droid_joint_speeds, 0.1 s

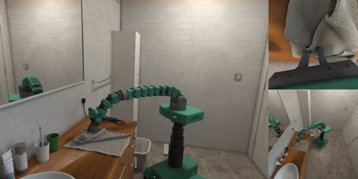R joints 16 29 -8 2 -4 18 10, 920 -76 210, 53 -7 -85, 14 99 0, 27. Torso joints 276. Camera 1345 1153 799, -55 -81 -20, -83 55 3

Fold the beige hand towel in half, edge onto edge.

[0.00, 0.00, 0.00, 0.00, 0.00, 0.00, 0.00, 0.64, 0.000]
